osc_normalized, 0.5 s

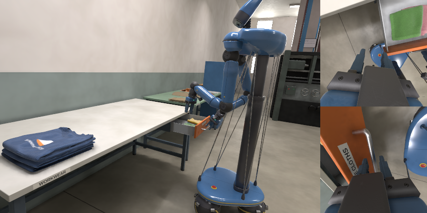R 260 -142 707, 54 0 -84, -84 -1 -54, 32. L 382 136 897, 14 0 -99, -41 -91 -6, 46. Base. Camera -183 1731 1266, 46 -86 -20, -87 -48 7

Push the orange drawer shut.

[0.067, -0.001, -0.098, 0.000, 0.000, 0.000, 0.32, 0.000, 0.000, 0.000, 0.000, 0.000, 0.000, 0.02, 0.000, 0.000, 0.000]
